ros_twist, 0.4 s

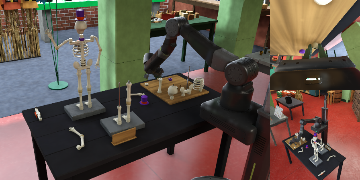R 755 -82 29, 19 -57 -80, 95 33 -1, 22. Base. Camera -631 1096 814, 74 -52 -44, -56 -83 3

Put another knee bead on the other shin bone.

twist: {linear: {x: -0.060, y: 0.098, z: 0.104}, angular: {x: 0.08, y: 0.08, z: 0.08}}
gripper: {position: 0.000}
cmd_vel: {linear: {x: 0.000, y: 0.000}, angular: {z: 0.000}}
